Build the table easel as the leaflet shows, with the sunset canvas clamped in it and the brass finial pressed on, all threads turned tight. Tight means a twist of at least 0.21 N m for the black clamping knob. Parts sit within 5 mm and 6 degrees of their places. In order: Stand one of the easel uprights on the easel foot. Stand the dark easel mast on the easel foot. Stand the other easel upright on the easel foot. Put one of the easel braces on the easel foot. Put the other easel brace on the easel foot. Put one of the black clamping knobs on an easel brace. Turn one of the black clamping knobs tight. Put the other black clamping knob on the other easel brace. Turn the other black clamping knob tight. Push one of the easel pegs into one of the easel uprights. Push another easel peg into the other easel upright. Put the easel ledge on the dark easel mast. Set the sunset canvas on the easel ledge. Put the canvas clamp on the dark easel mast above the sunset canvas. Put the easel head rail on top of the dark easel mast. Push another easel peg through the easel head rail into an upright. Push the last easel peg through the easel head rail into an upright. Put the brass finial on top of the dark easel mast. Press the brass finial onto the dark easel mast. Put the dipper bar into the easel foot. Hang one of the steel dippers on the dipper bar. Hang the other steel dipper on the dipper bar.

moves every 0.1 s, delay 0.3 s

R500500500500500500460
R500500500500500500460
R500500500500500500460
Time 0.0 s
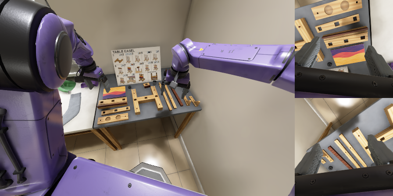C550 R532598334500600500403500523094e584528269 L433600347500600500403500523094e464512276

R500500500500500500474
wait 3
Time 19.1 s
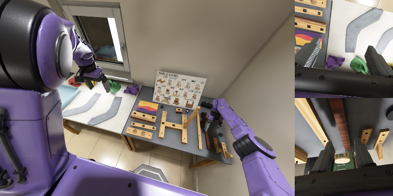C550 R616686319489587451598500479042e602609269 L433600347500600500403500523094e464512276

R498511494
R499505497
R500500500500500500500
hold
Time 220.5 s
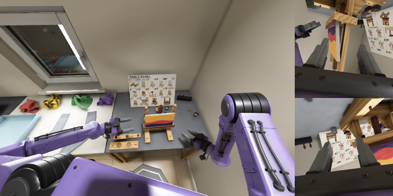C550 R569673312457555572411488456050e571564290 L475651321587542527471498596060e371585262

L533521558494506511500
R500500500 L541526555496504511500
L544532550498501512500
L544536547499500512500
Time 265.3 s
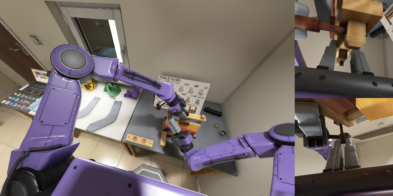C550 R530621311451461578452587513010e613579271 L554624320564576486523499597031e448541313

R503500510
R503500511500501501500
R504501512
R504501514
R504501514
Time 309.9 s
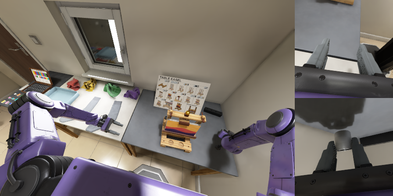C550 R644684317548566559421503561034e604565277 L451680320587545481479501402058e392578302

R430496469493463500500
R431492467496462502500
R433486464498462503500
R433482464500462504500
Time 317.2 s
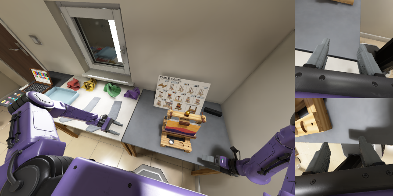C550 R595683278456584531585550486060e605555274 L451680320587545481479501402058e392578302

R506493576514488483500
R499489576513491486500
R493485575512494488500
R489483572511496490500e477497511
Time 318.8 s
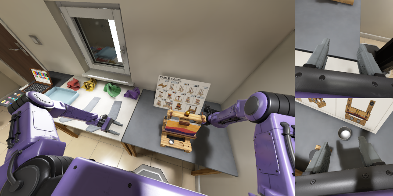C550 R597679347482582554595500531060e586559286 L451680320587545481479501402058e392578302

R497518512
R495526518
R495528519
R496525517501501499500
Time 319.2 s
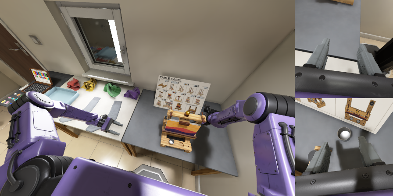C550 R596683350482582554595500531060e585562287 L451680320587545481479501402058e392578302

R497519512
R499510507
hold
hold
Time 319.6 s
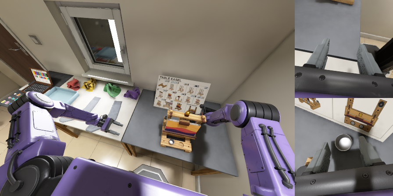C550 R595691355483582555595500530060e583573288 L451680320587545481479501402058e392578302

R500500500
hold
R500500500500500500460
R500500500500500500460
R500500500500500500460
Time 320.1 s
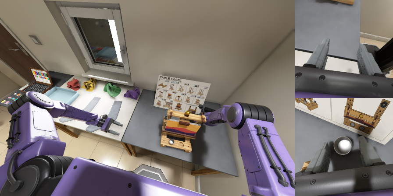C550 R594692356483582555595499530060e583575289 L451680320587545481479501402058e392578302

R500500500500500500490
R500497500500500500490
R500486500500500500490
R502472498499501501500
R511461486495508502500
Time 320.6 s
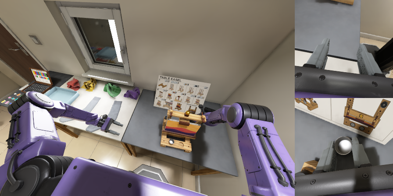C550 R594692356483582555595499530034e583575289 L451680320587545481479501402058e392578302

R520456470490517504500e500447491
R525457453486526506500
R524461443485531508500
R518466438485536510500
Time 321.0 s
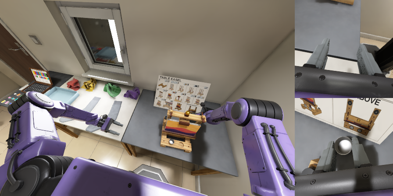C550 R597682353485583553597502524034e583561287 L451680320587545481479500402058e392578302

R510470439487539511500
R503477445489541513500
R497484451492541514500
R494490458493542516500
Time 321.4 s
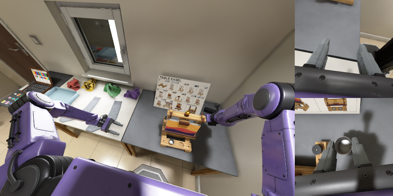C550 R604668333495591542598514483034e579541281 L451681320587545481479501402058e392578302

R492495463494542516500
R491498467494542517500
R489501469494542517500
R488502472494541517500
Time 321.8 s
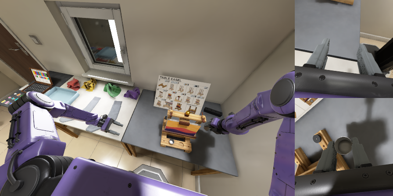C550 R603661314498594533566527430034e576533276 L451681320587545481479501402058e392578302

R488503473493541517500
R487504475493541517500
R486504476492541517500
R484504478492541517500e506499497
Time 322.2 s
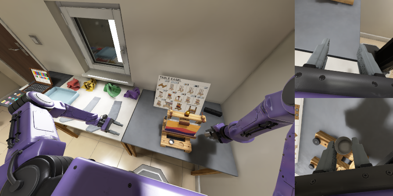C550 R600662304494595529521530407034e577530274 L451681320587545481479501402058e392578302

R483504480491541517500e506500498
R481504482491540517500e505501499
R481504484491540517500e504502500
R480503486491540517500e503502501
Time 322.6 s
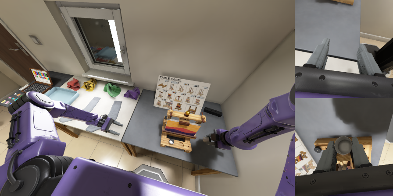C550 R594663295487596525465519408034e579530273 L451681320587545481479501402058e392578302

R480503487490541517500e504503501
R480503490490541516500e504503501
R481503492489541516500
R483503494489540515500
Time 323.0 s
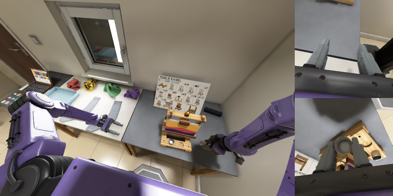C550 R587665290478595522422497438034e581531273 L451681320587545481479501402058e392578302

R485504496489541515500
R487505497489541514500
R488506499489541514500
R487506500489541513500
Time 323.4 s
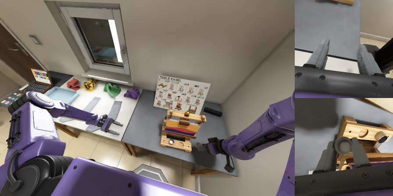C550 R580666287471593522404474487034e582532274 L451681320587545481479501402058e392578302

R486507501488541514500
R483507501488540514500
R481508502488540515500
R477507503487539516500
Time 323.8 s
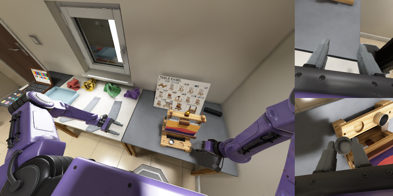C550 R575668286468591525418460541034e585535275 L451680320587545481479501402058e392578302

R476506505487539517500
R474505506486539518500
R474504508487539519500
R477501511487538519500
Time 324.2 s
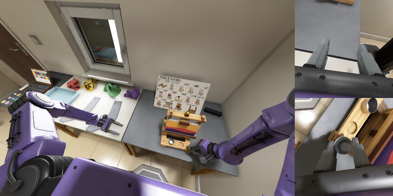C550 R568671287464589528459458581034e589539275 L451681320587545481479501402058e392578302

R481499513487538519500
R489498513486538518500
R496499513486537517500
R503502511487533515500
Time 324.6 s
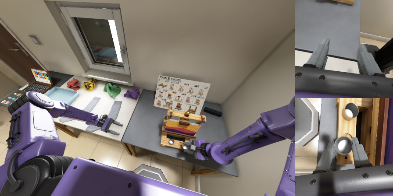C550 R559672291458585533513470595034e597543273 L451681320587545481479501402058e392578302

R507506508489528512500
R506512503493518508500
R504516501
R501513500
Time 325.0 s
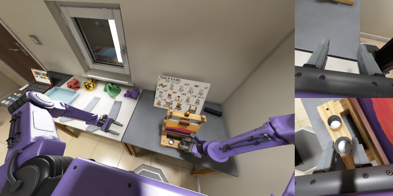C550 R557672295457582538558494581034e607548268 L451681320587545481479501402058e392578302

hold
hold
hold
R500500499
